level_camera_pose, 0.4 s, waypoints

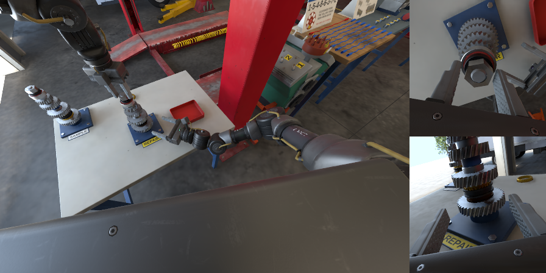R -211 531 367, -94 -2 34, 34 0 94, 80. L -317 374 405, 0 100 -1, 100 0 -8, 44. Base. Camera 613, 0 86 50, 100 0 0
R447633342406498534534500594080 L421594351500600499600500492044 B500500500

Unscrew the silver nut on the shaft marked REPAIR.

L421594351500600500556500417044
